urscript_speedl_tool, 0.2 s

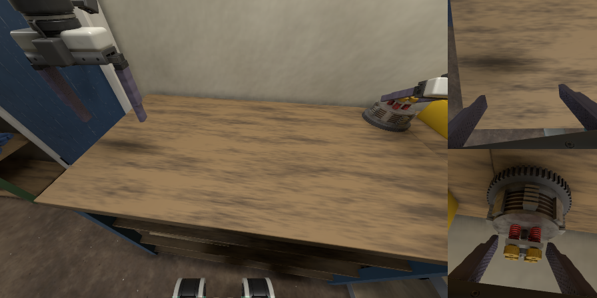R 659 271 525, 12 61 79, -99 0 15, 85. L -270 204 312, 0 100 0, 100 0 0, 128. Base. Head 0 46. Camera 359, 0 72 70, 100 0 0

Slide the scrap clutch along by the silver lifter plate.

speedl(in_tool([0.013, 0.001, 0.017, 0.00, 0.00, 0.00]), a=5) # right
rq_move(86) # right
speedl(in_tool([0.000, 0.000, 0.000, 0.00, 0.00, 0.00]), a=5) # left
rq_move(0) # left
set_base([0.000, 0.000, 0.00])
set_head([0.00, 0.00])
